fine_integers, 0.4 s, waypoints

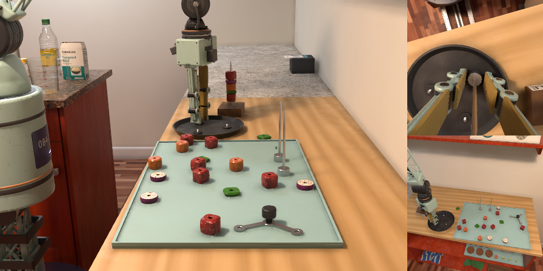R 632 55 918, 0 0 -100, 41 91 0, 37. Base. Camera 744 -1412 1308, -7 95 -30, 100 6 -3
63188,5526,91762,6579,30698,-7,3741,0,0,0

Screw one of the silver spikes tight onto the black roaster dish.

63171,5525,91748,6682,30678,-4,41,-1,0,1
